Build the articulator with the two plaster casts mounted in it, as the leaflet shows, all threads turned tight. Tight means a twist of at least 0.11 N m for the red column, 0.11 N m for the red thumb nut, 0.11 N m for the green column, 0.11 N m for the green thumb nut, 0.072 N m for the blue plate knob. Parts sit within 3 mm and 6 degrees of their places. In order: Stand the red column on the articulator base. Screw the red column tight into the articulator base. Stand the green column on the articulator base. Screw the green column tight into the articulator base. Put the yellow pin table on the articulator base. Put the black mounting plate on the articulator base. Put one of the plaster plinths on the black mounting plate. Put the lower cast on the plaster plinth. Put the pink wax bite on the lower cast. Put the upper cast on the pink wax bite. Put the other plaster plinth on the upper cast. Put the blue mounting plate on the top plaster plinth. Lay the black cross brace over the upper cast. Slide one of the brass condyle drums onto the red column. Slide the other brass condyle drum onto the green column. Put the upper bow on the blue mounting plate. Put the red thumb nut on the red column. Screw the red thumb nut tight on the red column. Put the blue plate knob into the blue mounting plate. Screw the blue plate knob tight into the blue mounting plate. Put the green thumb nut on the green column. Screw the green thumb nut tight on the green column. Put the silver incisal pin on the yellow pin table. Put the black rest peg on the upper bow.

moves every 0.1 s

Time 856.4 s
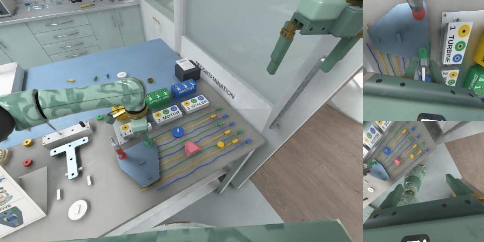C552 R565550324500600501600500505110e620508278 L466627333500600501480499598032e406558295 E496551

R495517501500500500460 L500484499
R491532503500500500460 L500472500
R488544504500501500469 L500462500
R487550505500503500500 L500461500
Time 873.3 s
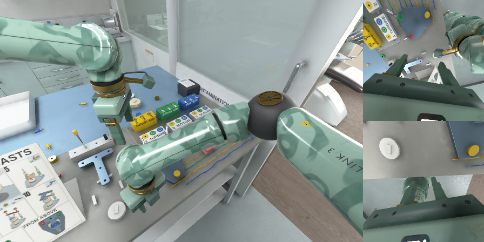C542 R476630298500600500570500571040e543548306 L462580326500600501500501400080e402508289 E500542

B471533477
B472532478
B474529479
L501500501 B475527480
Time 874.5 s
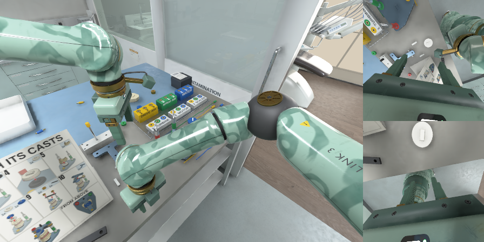C542 R477629298500600500570500571040e543548306 L462580326500600501500501400080e402508290 E500542

B496502497
B490505494
B484508491
B479511487
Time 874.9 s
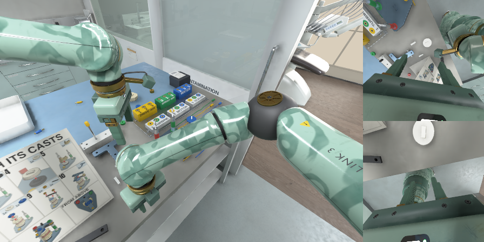C542 R476630298500600500570500571040e543548305 L462580326500600500500500400080e401508289 E500542

B474514484
B469516481
B464518479
B461520477
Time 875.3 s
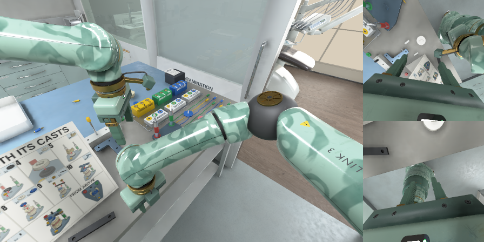C542 R476630297500600500570500571040e543548305 L462580326500600500500500400080e402508289 E500542

B459522475
B456524473
B455524473
B453525472
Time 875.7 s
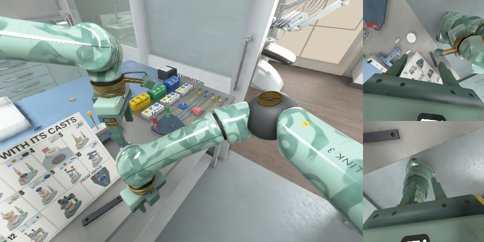C542 R476630298500600500570500571040e543548305 L462580326500600500500500400080e402508289 E500542

B454524472
B454525471
B456524473
B457523474
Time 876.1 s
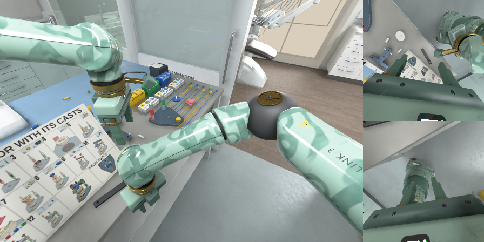C542 R476630298500600500570500571040e543548306 L462580326500600501500501400080e402508290 E500542

B460521476
B463519478
B467517480
B472515483
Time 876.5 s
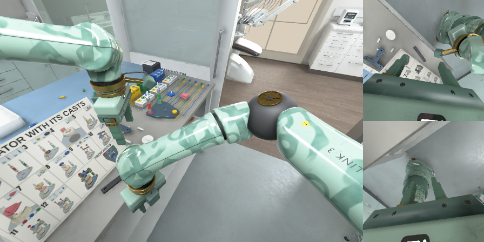C542 R476629298500600500570500571040e543548306 L462580326500600501500501400080e402508290 E500542

B477512486
B482509489
B487506492
B493504496
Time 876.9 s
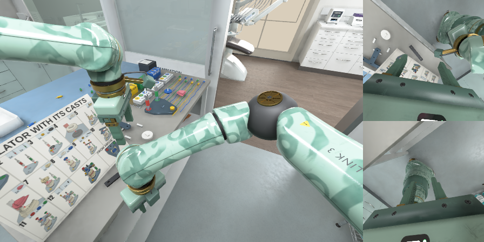C542 R477630298500600500570500571040e543548306 L462580326500600501500501400080e402508290 E500542

B497502498
B498504497
B495508494
B492512491
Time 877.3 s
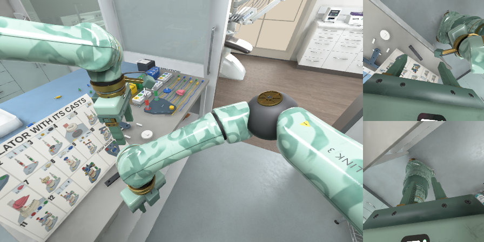C542 R476630297500600500570501571040e543548305 L462580326500600500500500400080e401508289 E500542

B489517488
B487521485
B485524482
B482528479
